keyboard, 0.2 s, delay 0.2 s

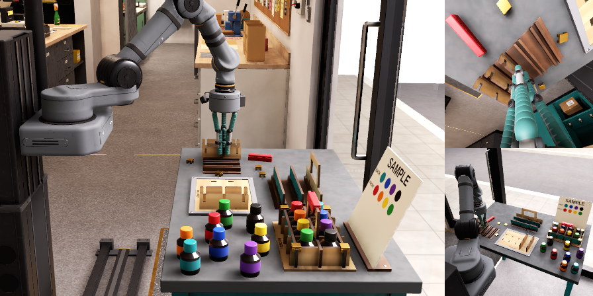R 14 576 1808, -1 100 -1, 2 -1 -100, 12. Base. Camera 620, 1 30 95, 100 -2 0

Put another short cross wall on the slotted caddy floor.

> r12 x12
